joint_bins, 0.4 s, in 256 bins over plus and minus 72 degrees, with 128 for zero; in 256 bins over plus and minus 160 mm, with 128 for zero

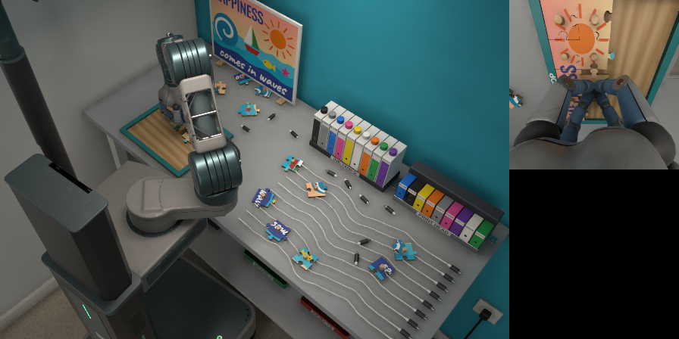R joints 48 -105 33 97 0 50 -72, 398 223 56, 0 -1 -100, -63 78 0, 6, tips 0 -12 157, 13 0 157, 0 13 157, -13 0 157. Torso joints 562. Base. Camera -429 -682 1270, 51 37 -77, 60 -80 1

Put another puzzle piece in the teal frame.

128 128 129 128 128 126 128 0 128 128 128 128 128 128 128 128 128 128 128 128 128 128 128 128
